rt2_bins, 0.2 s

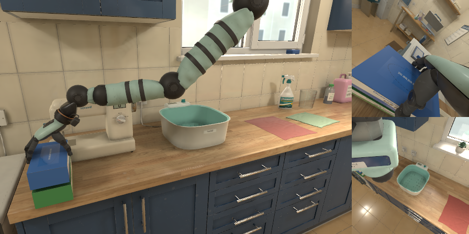R 564 409 121, 8 -4 -100, 64 77 1, 96, tips 15 -14 122, 26 110 121, 5 107 125, -16 107 121, -39 100 104. Base. Camera -130 845 500, 41 -86 -32, -90 -43 0

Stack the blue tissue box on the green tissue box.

0 128 128 121 128 128 128 10 128 128 128 128 128 128 128 128 128 128 128 128 128 128 128 128 128 128
